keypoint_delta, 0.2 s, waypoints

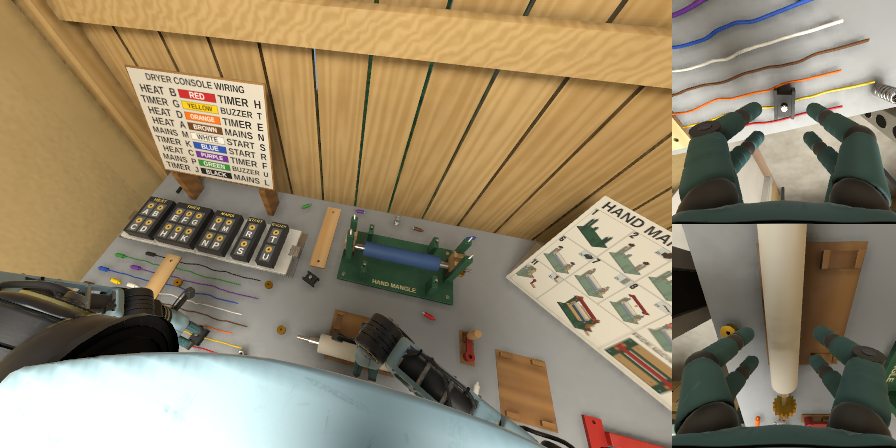R 80 734 81, 0 100 0, 24 0 97, 61, tips 18 -38 131, 19 38 131, -19 38 131, -19 -38 131. L -406 739 135, 0 100 0, 87 0 -49, 46, tips 18 31 131, 19 -31 131, -19 -31 131, -19 31 131. Base. Camera 1617, 0 84 55, 100 0 0

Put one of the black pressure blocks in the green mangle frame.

R499529499499501501499500501t500500500i500500500m500500500r500500500 L500500500504500498496500502t500500500i500500500m500500500r500500500 B500500500
